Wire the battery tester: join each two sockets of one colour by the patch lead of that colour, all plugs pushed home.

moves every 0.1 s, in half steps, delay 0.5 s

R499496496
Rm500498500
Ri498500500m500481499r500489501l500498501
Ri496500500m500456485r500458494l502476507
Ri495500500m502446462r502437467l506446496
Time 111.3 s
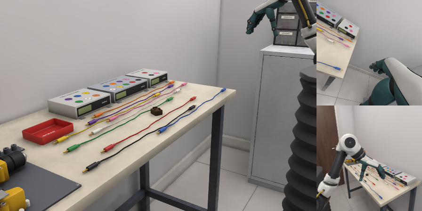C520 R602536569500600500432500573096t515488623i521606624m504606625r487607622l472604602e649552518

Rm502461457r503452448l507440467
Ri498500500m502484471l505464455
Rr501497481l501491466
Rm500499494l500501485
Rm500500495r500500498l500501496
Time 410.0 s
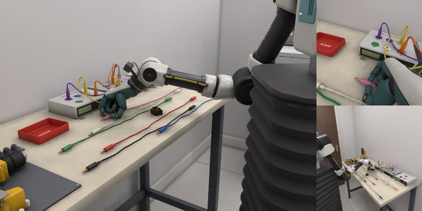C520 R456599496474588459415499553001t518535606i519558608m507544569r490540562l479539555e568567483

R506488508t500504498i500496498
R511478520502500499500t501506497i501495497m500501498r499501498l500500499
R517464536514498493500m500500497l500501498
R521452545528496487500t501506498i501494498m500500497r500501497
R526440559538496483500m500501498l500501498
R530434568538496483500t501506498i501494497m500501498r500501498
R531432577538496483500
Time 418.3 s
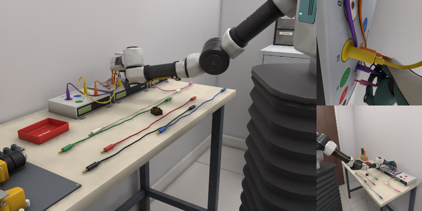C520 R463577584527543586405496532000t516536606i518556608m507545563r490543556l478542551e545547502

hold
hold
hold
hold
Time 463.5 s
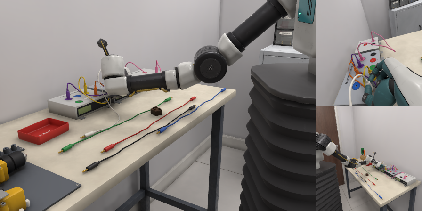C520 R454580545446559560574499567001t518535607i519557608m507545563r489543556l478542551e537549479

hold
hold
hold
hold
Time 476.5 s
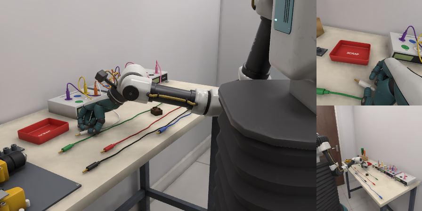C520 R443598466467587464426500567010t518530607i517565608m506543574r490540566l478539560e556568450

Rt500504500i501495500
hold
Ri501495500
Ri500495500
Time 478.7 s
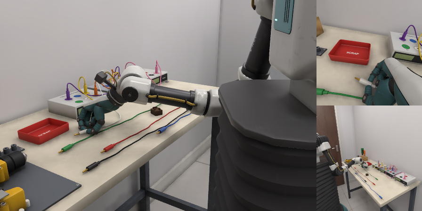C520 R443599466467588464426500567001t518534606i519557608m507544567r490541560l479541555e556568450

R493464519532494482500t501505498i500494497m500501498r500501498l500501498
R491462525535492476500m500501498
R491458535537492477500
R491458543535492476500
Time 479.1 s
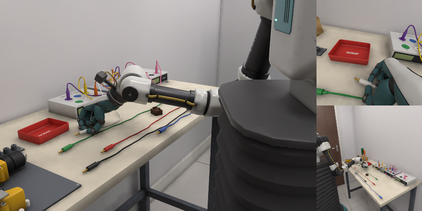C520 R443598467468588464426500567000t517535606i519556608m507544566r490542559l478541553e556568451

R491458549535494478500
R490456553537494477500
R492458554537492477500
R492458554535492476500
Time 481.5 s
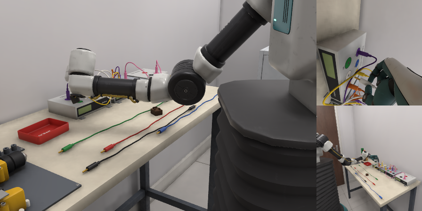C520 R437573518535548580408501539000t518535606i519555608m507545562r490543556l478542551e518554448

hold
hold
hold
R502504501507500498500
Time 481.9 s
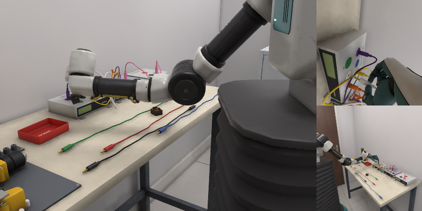C520 R437573518535549580408501539001t518535606i519555608m507545562r490543555l478542551e518554448

R503512503511500497500
R502516501511500499500
R502510501
R502506499
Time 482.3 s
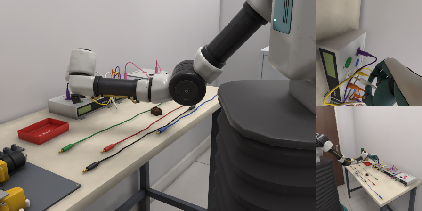C520 R437573518535549580408501539001t518535606i519555608m507545562r490543555l478542551e518554448

R502502499
R501500496
R498498493
R496496491
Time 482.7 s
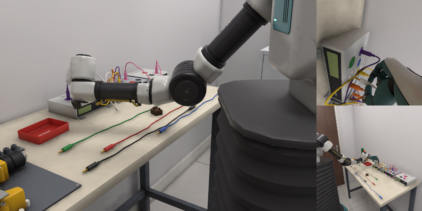C520 R437575519535544583408500539001t518535606i519555608m507545562r490543555l478542551e518554448

R495496488
R495496488
R495496488
R496494491
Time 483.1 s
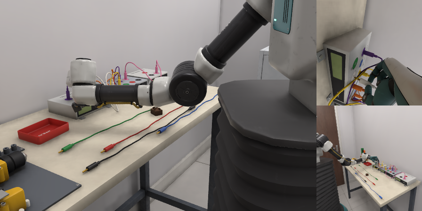C520 R437576519535543583408500539001t518535606i519555608m507545562r490543555l478542551e518554447

hold
R502496499
R505496503
R507496506
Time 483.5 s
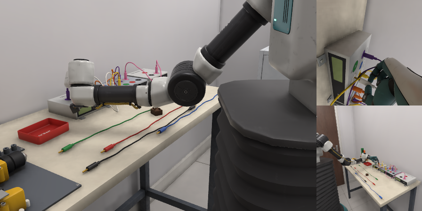C520 R436576517535543583408500539001t518535606i519555608m507545562r490543555l478542551e517554446

R509494506
R509496504
R509496506
R505500503
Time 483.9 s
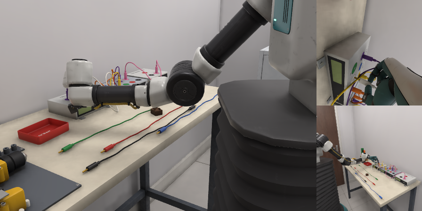C520 R435576516535543583408500539001t518535606i519555608m507545562r490543555l478542551e517554446

R502504501
R499506496
R496504493
hold
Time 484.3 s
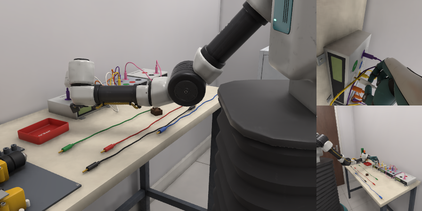C520 R437576518535543583408500539001t518535606i519555608m507545562r490543555l478542551e518554447

hold
Rt502509496i502491495
Rt502511495i502489494
Rt502512494i503488492
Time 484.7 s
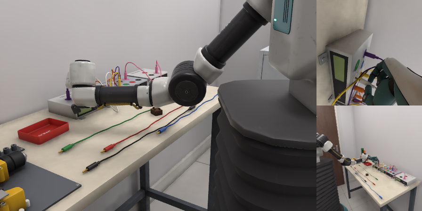C520 R437578518535543583408500539001t518535606i519555608m507545562r490543555l478542551e518554447

Rt503519489i503482486m500500501r500500501l501500501
Rt504526482i505475478
R502498499t504525484i506477481
R502502499t504521487i505480484m500500499r500500499l500500499
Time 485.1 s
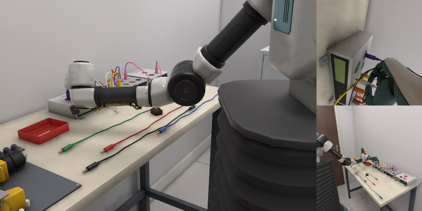C520 R436578518535543583408500539001t518535606i519555608m507545562r490543555l478542551e517554447

R502504499499500498500t503517490i504483488m500500498r499501498
R503506497
R503508497t504520488i505480485
R505510497500500500500t504522486i505478483m500500501
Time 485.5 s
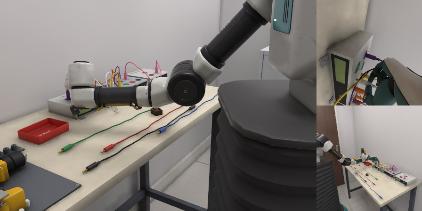C520 R436578518535543583408500539000t517535606i519555608m507545563r490543556l478542551e517554447

Rt504525483i506476480r500500501
Rt505527481i507475478
R502504499
hold
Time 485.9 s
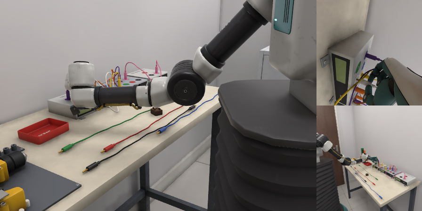C520 R436578518536544583408501539000t517535606i519556609m507545562r490544555l478542550e517554447

Ri507474477
hold
hold
R502506499
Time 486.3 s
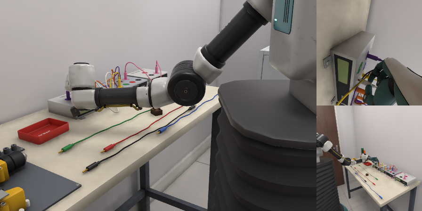C520 R436579518535544583408500539000t517536606i518556609m507545562r490544556l478542550e517554446

R505508497
R505510497
R505514497
R504516499
R505518497
R505518497
hold
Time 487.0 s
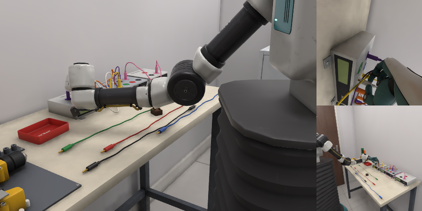C520 R436579518535544583408500539000t517536606i518556609m507545562r490544556l478542550e517554447

Rt505527480i507473478
hold
hold
R502506499t504524482i506476480m500500501r500499501l500500501
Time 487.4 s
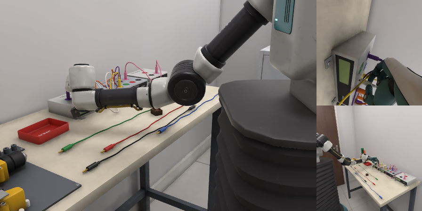C520 R436580518535543583408500539000t517536606i518556609m507545562r490544556l478542550e517554447

R502502499500500500500t502513491i503487490m500499505r500498504l501498502
R502500499t501499500i500503498m500498510r500498507l501497505
R501498496t501493500i499509499r500498508l501498507
R501494488t501492501i499509500
R502490478499500502500m500500502l500500503
R503486464488500507500t500498500m500500502r500500501l500500502
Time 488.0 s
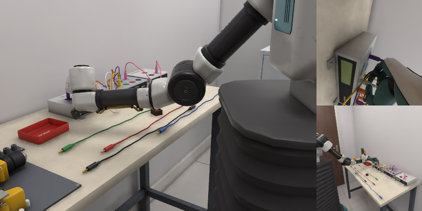C520 R436581518535544583408500539000t517536606i518556609m507545563r490543556l478542551e517554446

R504484453474502512500t500501500
R505482443465502516500t500501500i500499500
R505482435464502517500
R503482426464502517500
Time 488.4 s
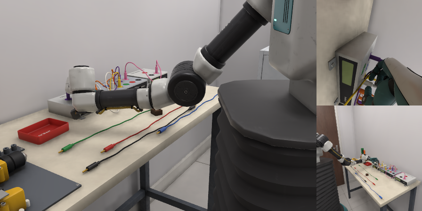C520 R436581517535544583408500539008t518530606i518563607m507543572r490540565l479539558e517554446

R504482422464502517500
R505484421464502517500
R505486419464502517500
R505488421465502516500
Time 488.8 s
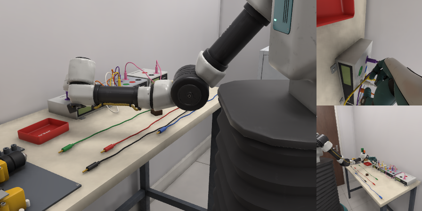C520 R436579509532557575408499540010t518529606i518565608m507543574r490540566l478539560e519556443

R505488421463502515500
R505490421462502517500
R505492419464502517500
R505496421464502517500
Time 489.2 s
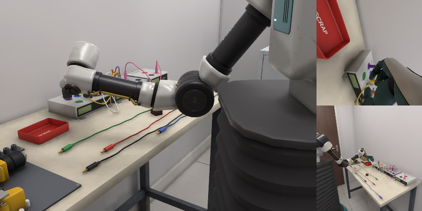C520 R437578494524577559409498541010t518529606i518565608m507543574r490540566l478539560e522559438

R505498421464502517500
R506502421462502517500
R506508421463502515500
R505512425464502517500
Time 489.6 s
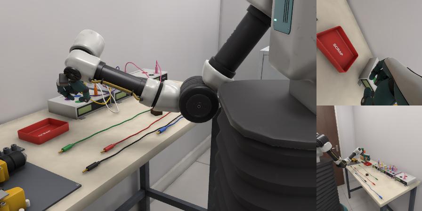C520 R437577477515591538410498543010t518529606i518565608m507543574r490540566l478539560e523561433

R504518431464502517500
R505524441464502517500
R505528452464502517500
R505534466464502517500
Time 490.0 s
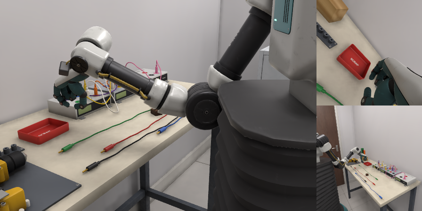C520 R437577461504599514411497545010t518529606i518565608m507543574r490540566l478539560e527563427

R506534479464502517500
R504530491462502517500
R505524497465502516500
R504512499477502510500
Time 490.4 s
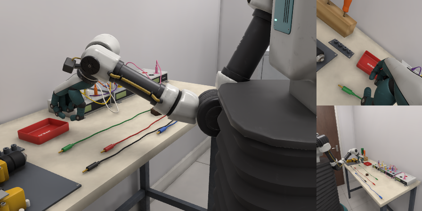C520 R437581447493599490411498546010t518529606i518565608m507543574r490540566l478539560e533566423

R502502499
R501496498499500502500
hold
hold
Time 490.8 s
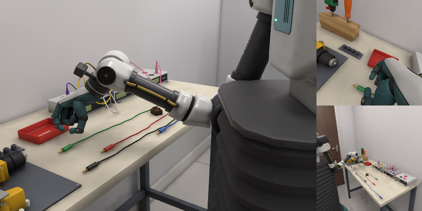C520 R437588441481592467412500548010t518529606i518565608m507543574r490540566l478539560e542569428

hold
hold
R501498498
hold
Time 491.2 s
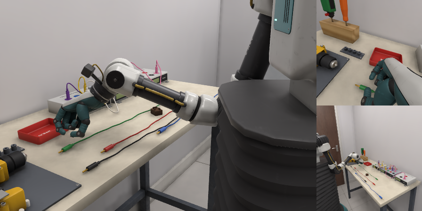C520 R437589441477587457413500549010t518529606i518565608m507543574r490540566l478539560e546570433

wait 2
R500510500
R500524500
R500532500
R501530498
R501524498
R502520499
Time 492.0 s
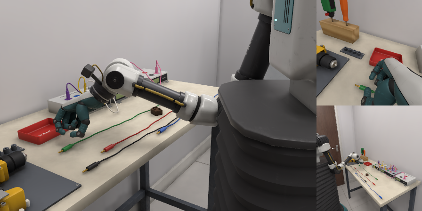C520 R437590441477588458413500548010t518529606i518565608m507543574r490540566l478539560e546570433

R502512499
R502508499
R501502498
hold
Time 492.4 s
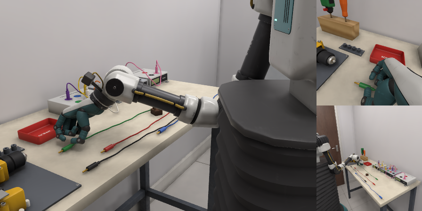C520 R437595441477588458412500548010t518529606i518565608m507543574r490540566l478539560e547570432

hold
Rt500504500i501495500
hold
Ri500495500
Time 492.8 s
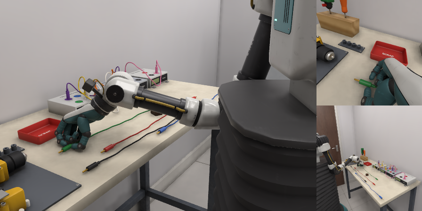C520 R437599441477588458412500548010t518529606i518565608m507543574r490540566l478539560e547570432

Rt499503500i500495500
Ri500495500
Ri500498500
R501498498500498500500t500500499i500499499m500500499l501500499
Rt501502498i501497498m500500497r500500497l501500497
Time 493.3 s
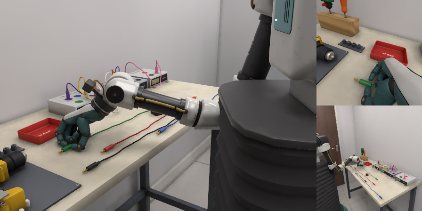C520 R437599441477588458412500548005t518532606i518561608m507543574r490540566l478539560e547570432

Rt500501498i500498498
Rt500502499i500498499m500500497r500500497l500500497
Rm500500497r500500497l500501498
Rt500501500r500501498
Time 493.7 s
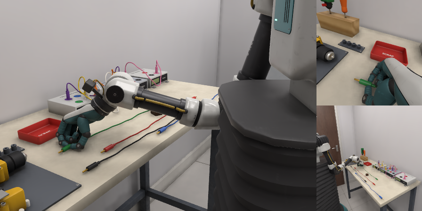C520 R437599441477588458413500548001t518534607i518557608m507543574r490540566l478539560e547570432

Rm500501498
hold
hold
R502488501t500503499i501495499r500500499l500500499
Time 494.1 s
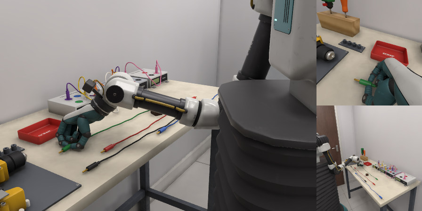C520 R437599441477588457412500548001t518534605i519557607m507543571r490540563l479539556e547570433

R501476504502500501500t500505498i501494497m500500498r500501498l500501498
R499464512514500493500i501494497m500500497r500501497
R495458517528500487500t500507498i501494497m500500497l500501498
R494452530538500483500m500500497r500501497l500501498
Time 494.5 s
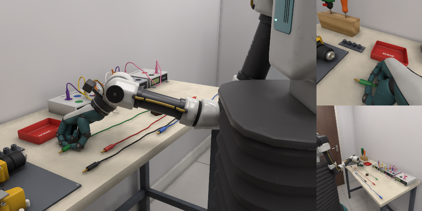C520 R437599441477588457412500548001t518534606i518557607m507544568r490541561l479540555e547570432

R493450542540498484500t501507497i501493497m500501498
R491450556540498484500t501506497
R491452566540498482500
R492454570540500482500
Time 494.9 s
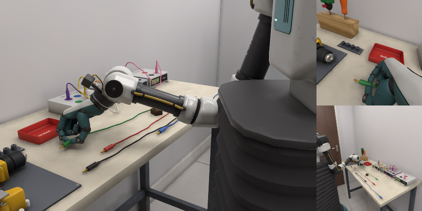C520 R437595443479590462412500548001t518534606i519556608m507544566r490542559l478541553e546570433

R492456570538500481500
R491460572538498483500
R493462575540498484500
R493468575540498484500t501507497i502493496
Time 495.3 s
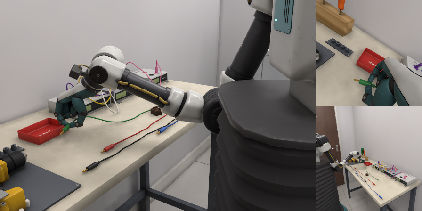C520 R436586453490599487412497547001t518535606i519556608m507545563r490543556l478542551e537567431

R493470575540500482500t501508496i502492495
R492472577540500482500t501507496m500500499l500500499
R492474577540498484500t501508496i501491495
R490478576540498484500t501510495i501490494
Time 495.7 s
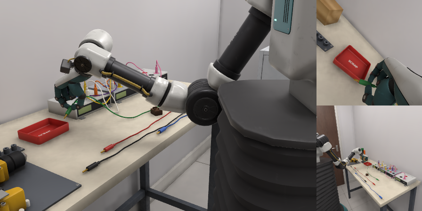C520 R434579469503599513411497545001t518535606i519556608m507545563r490543556l478542551e527563434

R493482575540498484500t501511494i502489493
R492486568540498484500t501512493i502488492
R494492561540498484500t501513493i503487491
R495498550540498484500
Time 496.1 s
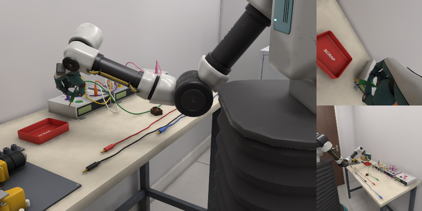C520 R433573485515591538410496544001t518535606i520556608m507545563r490543556l478542551e520558438

R496506540540498484500
R497514526540498484500
R498516514538498483500t501509496i502490494r500501499
R501512504523500490500t501508497i502492495
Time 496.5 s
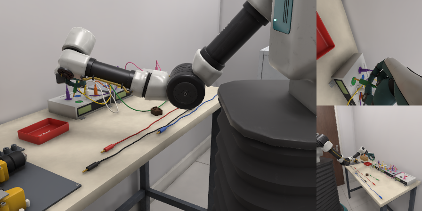C520 R432570500524576561409496541000t518535606i519556608m507545562r490543556l478542550e516555442

Rt500505497i501494496
R502496499502500501500
hold
Rt500506498
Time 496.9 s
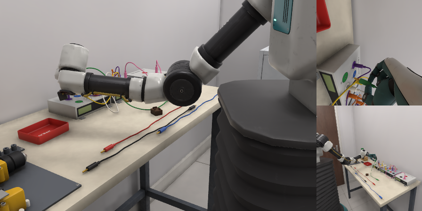C520 R431571509531554578408496539000t518535606i519556608m507545562r490543556l478542550e514553443

hold
hold
hold
hold
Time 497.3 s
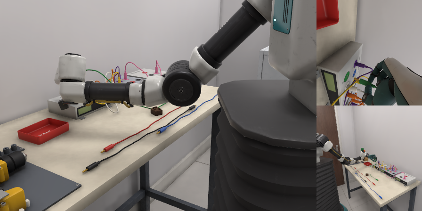C520 R431572509533547582408496539001t518535606i519556608m507545562r490543555l478542550e514553442

hold
hold
hold
R501502496502500499500
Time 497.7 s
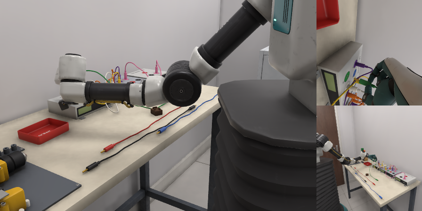C520 R431572509532547582408496539001t518535606i519556608m507545562r490543555l478542550e514553442

R501510496505500497500
R501516496505500495500i502493496
R503514497505500497500
R503512497i501493496
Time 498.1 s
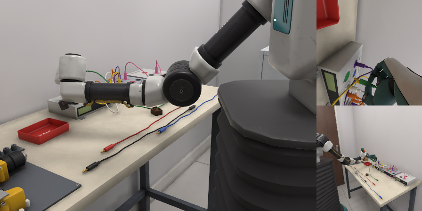C520 R431572509532547582408496539001t518535606i519556608m507545562r490543555l478542550e514553442

R503510497t501507497
R501508496
R499506496
hold
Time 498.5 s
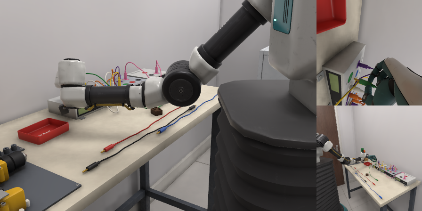C520 R431575509534544583408497539001t518535606i519556608m507545562r490543555l478542550e514553441

hold
Rt501508496i502491495
Rt501510496i502490494
Rt501511495i502489493
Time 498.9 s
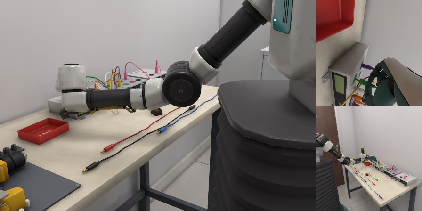C520 R431578509534544583408497539001t518535606i519556608m507545562r490543555l478542550e514553441

Rt503518490i504483488m500500501r500499501l501500501
R502500499t504526482i505476479
R503502497i503475477
R503504497t505525483i505476480r499501499
